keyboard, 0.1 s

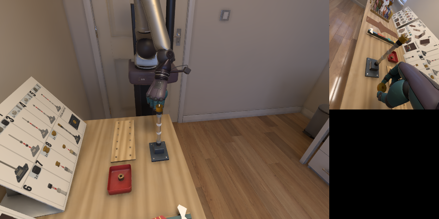R -7 409 616, 0 100 0, -28 0 -96, 9, tips 15 30 124, 15 64 126, 6 44 68, -9 40 60, -21 39 55. Camera 533, 2 54 84, 100 -3 0

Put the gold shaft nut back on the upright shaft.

> r23 s7 x9
